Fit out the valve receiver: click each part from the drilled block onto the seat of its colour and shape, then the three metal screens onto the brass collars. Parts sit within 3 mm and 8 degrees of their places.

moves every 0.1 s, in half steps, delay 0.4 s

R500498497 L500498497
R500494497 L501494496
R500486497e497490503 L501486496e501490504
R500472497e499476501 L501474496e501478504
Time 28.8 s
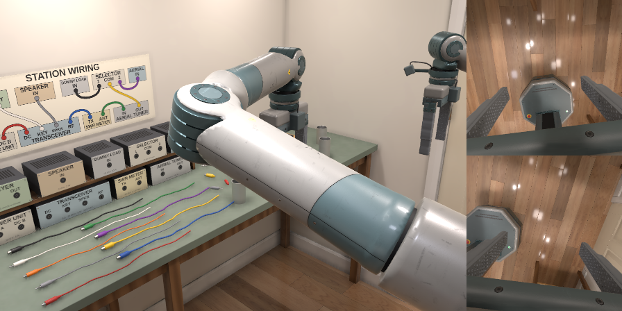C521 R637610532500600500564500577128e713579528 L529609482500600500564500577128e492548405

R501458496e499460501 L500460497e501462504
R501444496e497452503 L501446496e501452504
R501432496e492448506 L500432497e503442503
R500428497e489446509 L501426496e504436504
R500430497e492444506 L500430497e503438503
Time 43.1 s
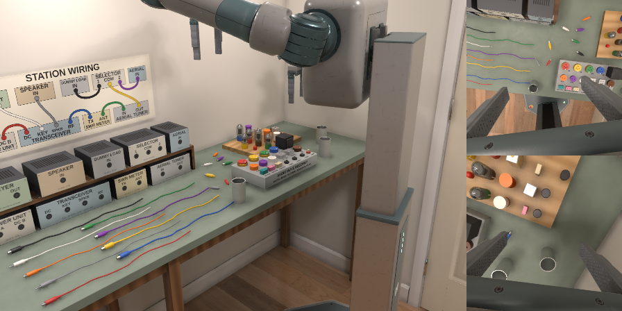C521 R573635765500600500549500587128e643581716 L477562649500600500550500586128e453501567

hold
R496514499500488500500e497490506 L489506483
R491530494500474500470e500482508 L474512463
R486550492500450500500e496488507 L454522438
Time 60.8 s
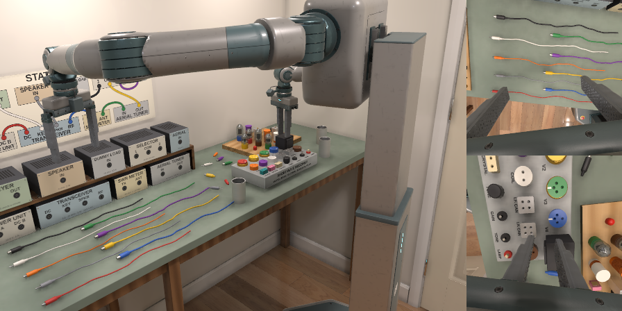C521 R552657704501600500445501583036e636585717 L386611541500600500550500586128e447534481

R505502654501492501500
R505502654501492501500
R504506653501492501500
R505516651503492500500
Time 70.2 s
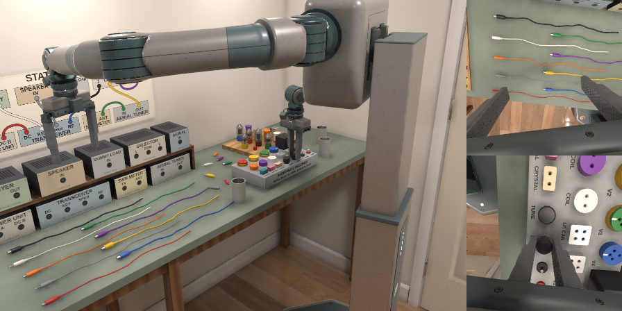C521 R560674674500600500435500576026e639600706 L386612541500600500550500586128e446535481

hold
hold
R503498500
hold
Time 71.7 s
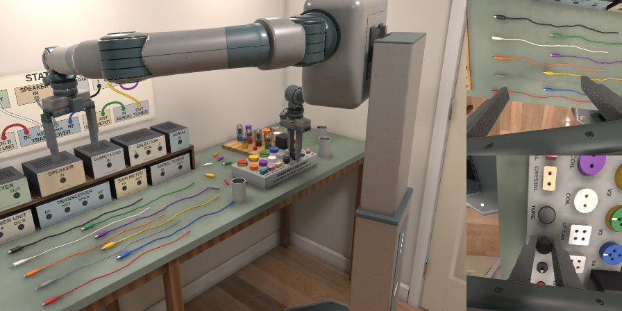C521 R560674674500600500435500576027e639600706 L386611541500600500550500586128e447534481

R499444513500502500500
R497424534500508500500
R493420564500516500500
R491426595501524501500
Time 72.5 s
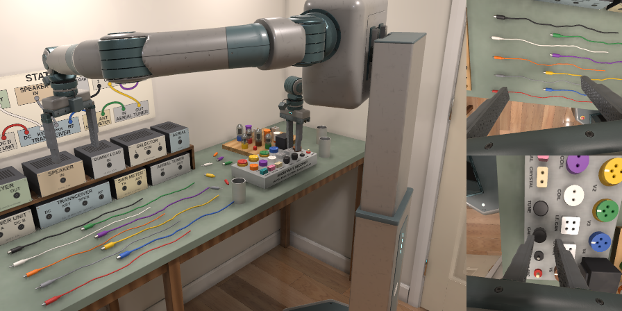C521 R559662680500600500439500579035e639592712 L386612541500600500550500586128e447534481

R485492637501550504500
R485498632503550506500
R487502627503550506500
R487506625503550506500
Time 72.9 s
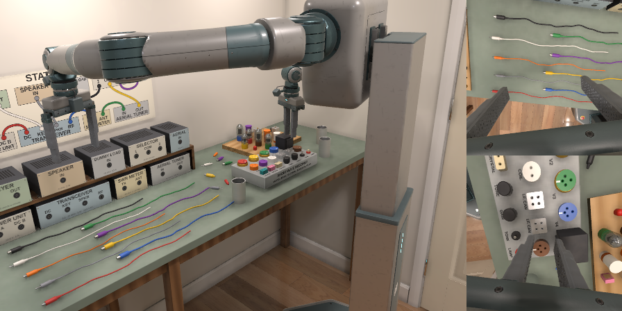C521 R557656698499600501454499589035e641583716 L386611541500600500550500586128e447534481

R487508622503550506500
R488508620503550506503e475524497
R488508620503550506500e469526497
R487508622503550506500
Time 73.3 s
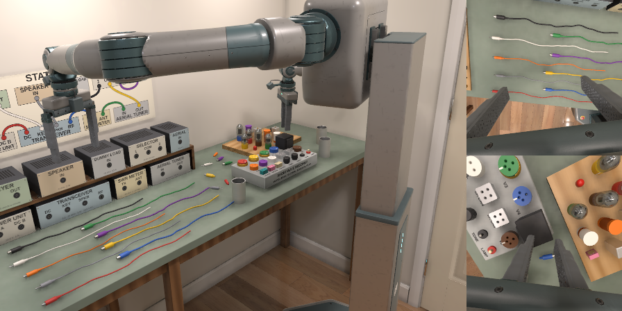C521 R555656721497600502483498598035e642579718 L386611541500600500550500586128e447534481

R487510622501550504500
R487510625501550504500
R487512630500548506500
R485512637501548507500
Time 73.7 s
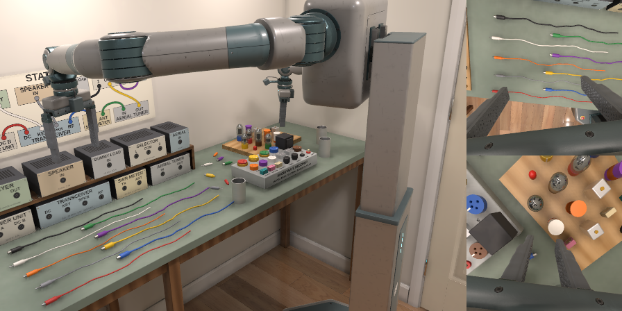C521 R552657740495600503510497599038e638582718 L386611541500600500550500586128e447534481

R484520639501548507500
R485528640503546506500
R487540630501540504500
R488554615501532504500
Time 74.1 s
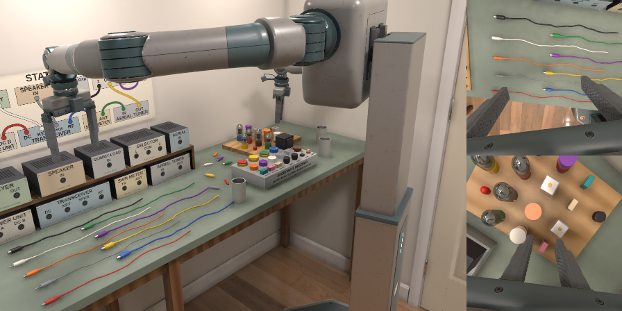C521 R550659760493600504536498593038e629586719 L386611541500600500550500586128e447534481

R491560586503524503500
R493562555
R497548528
hold
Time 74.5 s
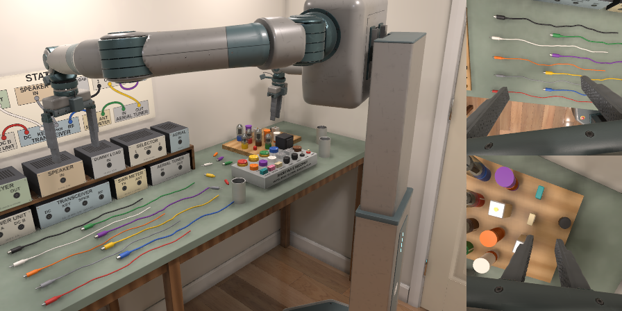C521 R547664782491599506557500582038e613588720 L386611541500600500550500586128e447534481

hold
hold
hold
hold
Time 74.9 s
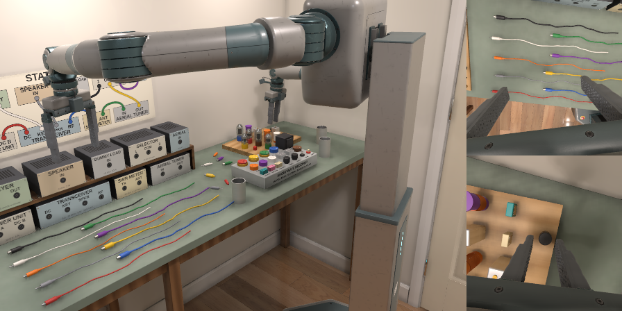C521 R546673790491599506564501577038e604589720 L386611541500600500550500586128e447534481

hold
hold
hold
hold
hold
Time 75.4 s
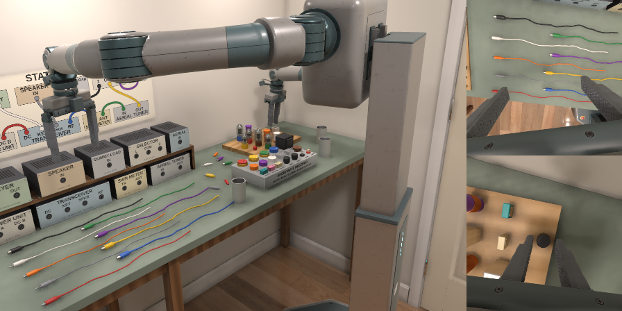C521 R546674791491599508564500577038e603590719 L386611541500600500550500586128e447534481

R501516496
R500534497
R500548497
R501548499
R503534497
R503518497
hold
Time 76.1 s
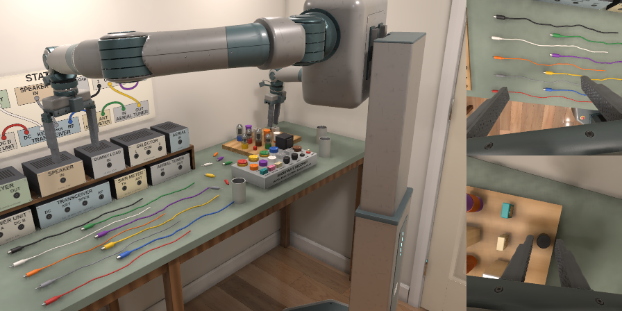C521 R546676791491599508564500577038e602590719 L386611541500600500550500586128e447534481

hold
hold
hold
R501498499500500500461
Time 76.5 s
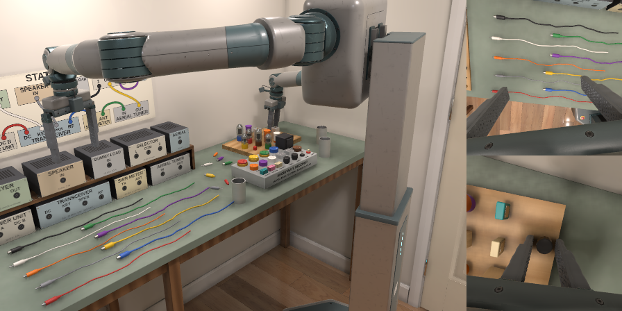C521 R546683791491599508564500577038e598592718 L386611541500600500550500586128e447534481

hold
hold
hold
R503494497
R501478496
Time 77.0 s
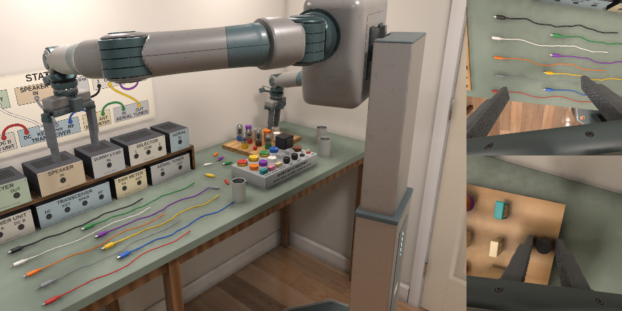C521 R546683791491599508564500577027e598592718 L386611541500600500550500586128e447534481

R503456494
R506428480
R511408458
R518404425
R525410395
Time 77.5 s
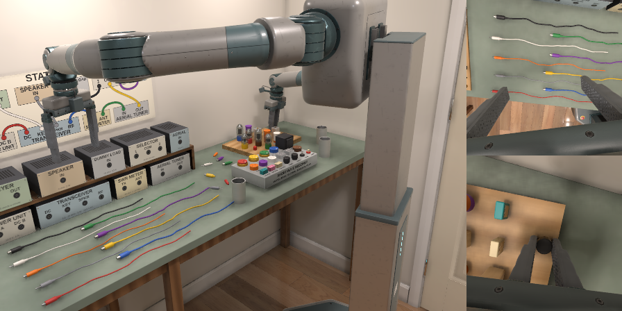C521 R546682791491599508564500577026e600592718 L386611541500600500550500586128e447534481

R529426371
R533440356
R533456347e609476487
R534466343
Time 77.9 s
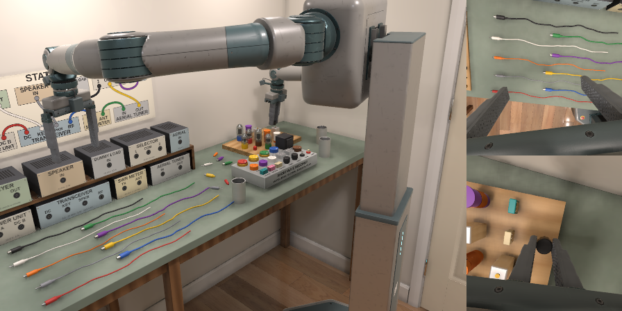C521 R547671786491599509564499577026e611591719 L386611541500600500550500586128e447534481

R536476341
R534482340
R534486340
R536488341
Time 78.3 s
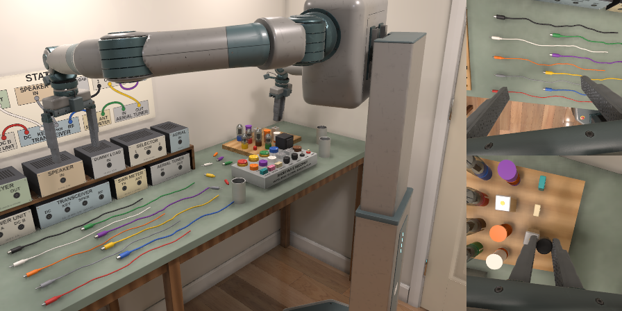C521 R551660766491599509564499577026e631588717 L386611541500600500550500586128e447534481

R536490341
R537490343
R536492341
R536496341
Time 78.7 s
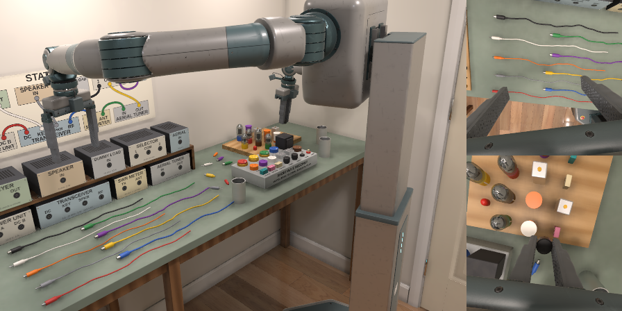C521 R557657740491599509564499577026e647583713 L386611541500600500550500586128e447534481

R534502343
R536510347
R532528360
R528544378
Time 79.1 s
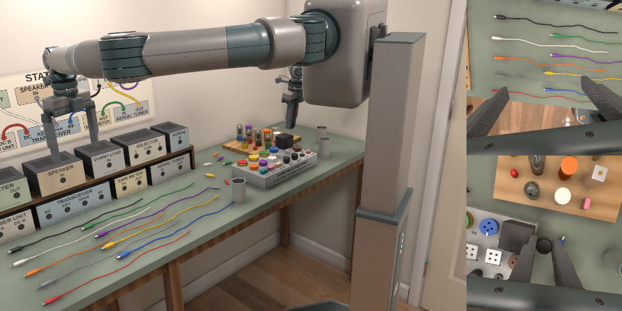C521 R562656715491599509564499577026e654582710 L386611541500600500550500586128e447534481

R519554412
R514556446
R508542472
hold
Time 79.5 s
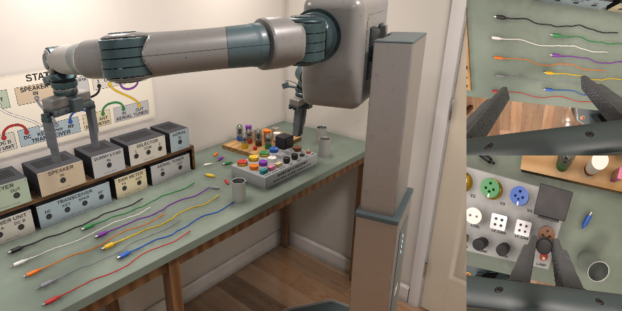C521 R567658692491599508564499577026e657590703 L386611541500600500550500586128e446534481

R504510496
hold
hold
hold
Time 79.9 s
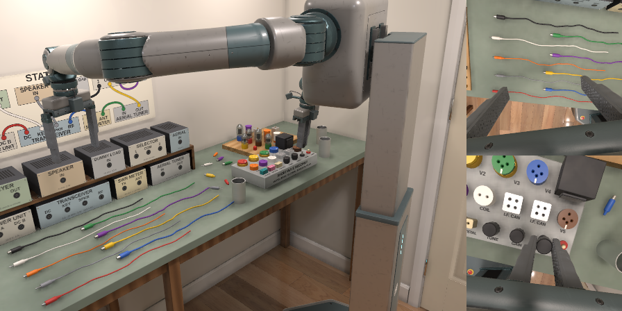C521 R569666683491599508564500577026e658596698 L386611541500600500550500586128e446534481

hold
hold
hold
R501500501
hold
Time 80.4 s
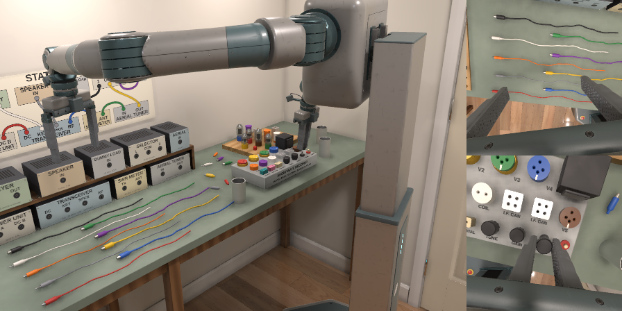C521 R569667683491599508564500577026e658596698 L386611541500600500550500586128e446534481

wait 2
R503506500
R503514500
R503520500
R503522500
R501522499
R501524499
R501524499
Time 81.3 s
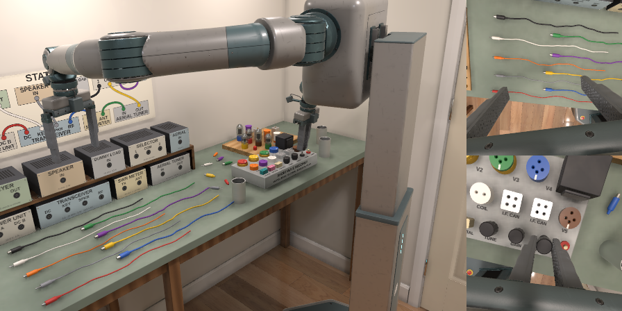C521 R569668684491599508564500577026e658596697 L386611541500600500550500586128e446534481

R503526500
R501524501
R501526501
hold
